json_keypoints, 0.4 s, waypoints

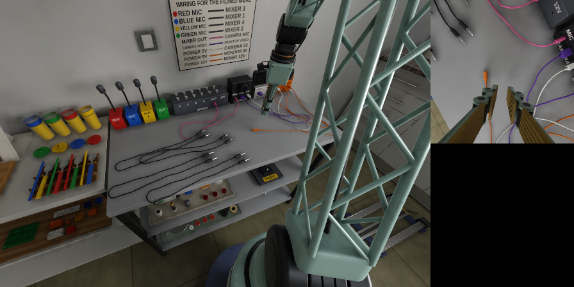R 606 -306 103, 5 3 -100, 81 -58 2, 24. Base. Head -22 47. Camera 53 181 607, 63 -25 -74, -37 -93 0
{"arm": {"points": [600.4, -309.7, 222.6, 588.3, -293.7, 102.3, 624.3, -319.3, 103.3]}, "base": [0.0, 0.0, 0.000], "head": [-0.382, 0.828]}

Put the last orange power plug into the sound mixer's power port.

{"arm": {"points": [576.7, -248.6, 222.3, 560.5, -232.3, 102.4, 600.5, -251.2, 102.6]}}
